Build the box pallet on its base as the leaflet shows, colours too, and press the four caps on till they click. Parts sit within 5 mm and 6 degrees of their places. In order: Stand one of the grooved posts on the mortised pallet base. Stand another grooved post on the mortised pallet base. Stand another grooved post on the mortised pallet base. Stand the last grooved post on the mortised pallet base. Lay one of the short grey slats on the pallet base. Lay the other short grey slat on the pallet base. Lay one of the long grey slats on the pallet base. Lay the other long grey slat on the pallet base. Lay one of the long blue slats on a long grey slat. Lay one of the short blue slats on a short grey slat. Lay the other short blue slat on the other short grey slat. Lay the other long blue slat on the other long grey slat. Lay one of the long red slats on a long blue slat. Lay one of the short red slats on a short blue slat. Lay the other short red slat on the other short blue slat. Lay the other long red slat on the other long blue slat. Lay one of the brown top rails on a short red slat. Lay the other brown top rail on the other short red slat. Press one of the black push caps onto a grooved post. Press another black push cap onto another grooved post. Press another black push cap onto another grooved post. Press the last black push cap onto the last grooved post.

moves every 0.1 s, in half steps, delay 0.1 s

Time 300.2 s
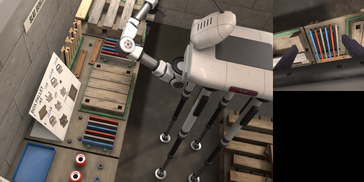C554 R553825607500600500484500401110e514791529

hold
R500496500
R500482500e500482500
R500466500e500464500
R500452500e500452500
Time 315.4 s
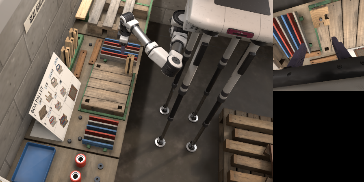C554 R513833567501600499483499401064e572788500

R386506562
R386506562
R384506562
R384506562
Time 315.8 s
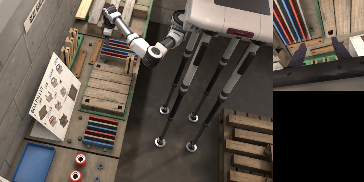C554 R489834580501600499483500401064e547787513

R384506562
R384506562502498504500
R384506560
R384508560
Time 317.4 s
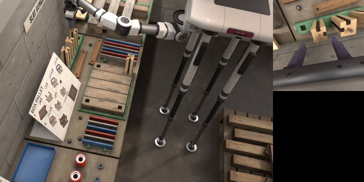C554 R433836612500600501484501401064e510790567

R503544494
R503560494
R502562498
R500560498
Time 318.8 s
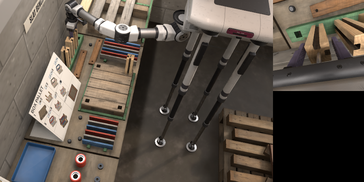C554 R433858611500600501484501401064e510800563

hold
R500500500500500500460
R500500500500500500490
R500496500500500500490
R500474500500500500490
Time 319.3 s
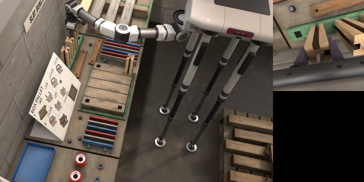C554 R433858611500600501484501401044e510800563

R500448500
R502428500
R508424499
R529444490
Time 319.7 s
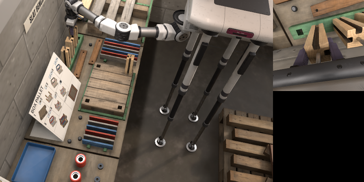C554 R433849611500600501484501401044e510796563

R556468479
R583480465
R602484455
R605488441
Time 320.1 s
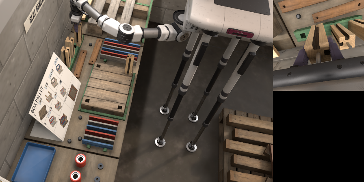C554 R444840607499600501484500401044e515791551

R599490426
R582492409
R567494397
R549496394
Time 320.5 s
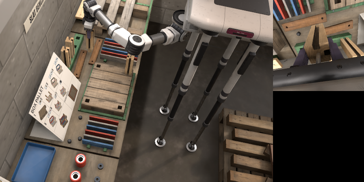C554 R464838592499600500484500401044e529789529

R533498398
R517500419
R509500445
R504498472
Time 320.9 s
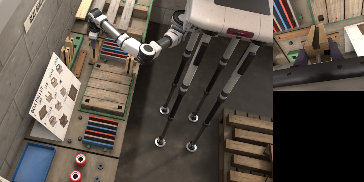C554 R471838571499600501484501401044e542789516

hold
R500500498
hold
R500500500
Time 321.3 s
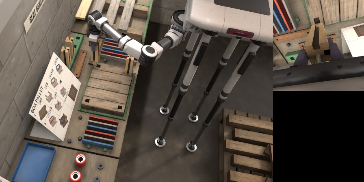C554 R471838568499600500484500401044e544789514

hold
R504500500
R518504500
R532510497
R530516497
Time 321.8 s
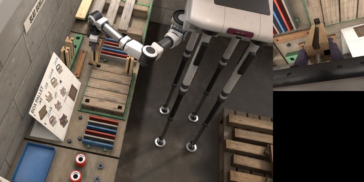C554 R473838568499600500484500401044e545790513

R520522498
R508524501
R502526500
R500532500
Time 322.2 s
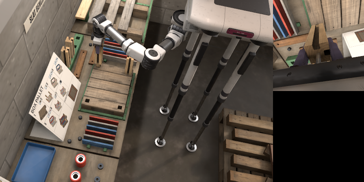C554 R477843567499600500484500401044e548792511

R500542498
R500542500
R500532500
R500516500
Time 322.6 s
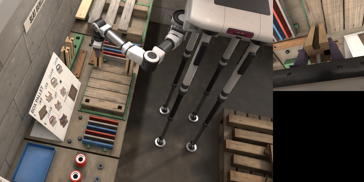C554 R477851567500600501484500401044e548796510

hold
R500502500
hold
R500502500500500500520
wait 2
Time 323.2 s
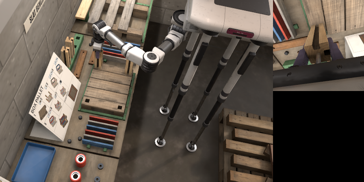C554 R477852567499600501484501401044e548797510

hold
hold
hold
R500496500
R500476500
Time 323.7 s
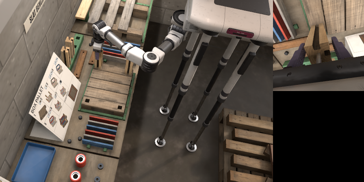C554 R477853567499600501484501401064e548797510

R500450500
R500424500
R500408500
R500416500
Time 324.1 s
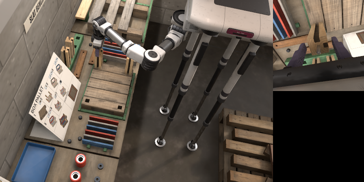C554 R477843567499600501484500401064e548792511

R500438500
R500468500
hold
R500500500
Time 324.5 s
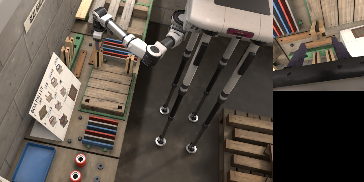C554 R478830567499600501484500401064e549785512

hold
B500501500
B500505500
R500500500 B500513500
B500522500
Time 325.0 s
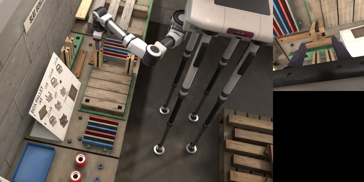C554 R477830567499600500484500401064e548785511

B500529499
B500534499
B500537499
B500538499
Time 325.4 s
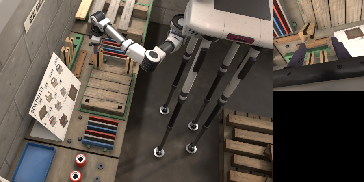C554 R476830556499600500484500401064e546785501

B500535499
B500529500
B501522500
B501513500
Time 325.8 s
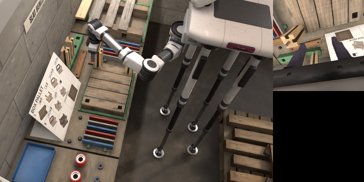C554 R473830541499600501483501401064e544785486

hold
hold
hold
hold
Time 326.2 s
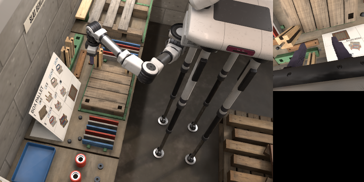C554 R472830538499600501483500401064e543785483

hold
hold
hold
R486502517
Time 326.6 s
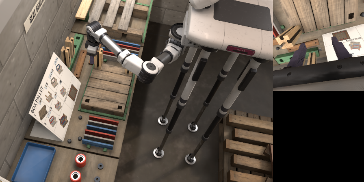C554 R472830539499600501483500401064e543785483

R469506537
R451508560
R437510575
R430510584
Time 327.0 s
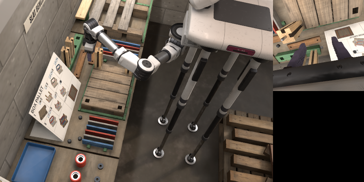C554 R467831546500600501483501401064e536785488

R428512586
R426512588
R426512590
R426510590
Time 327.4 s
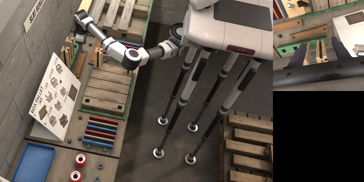C554 R452833564500600501483501401064e520786505

R426512588
R431510580
R437510573
R453506554
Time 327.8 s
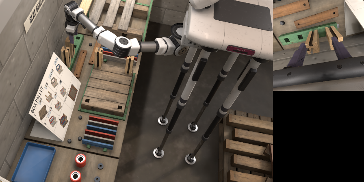C554 R437835582501600501483501401064e508788527

R469506537
R485502517
hold
R498500500
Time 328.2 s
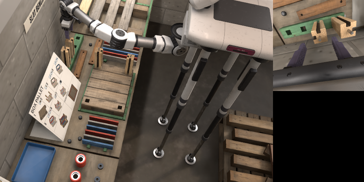C554 R430837591500600501483501401064e505789540

hold
hold
hold
R500522496
R499544494
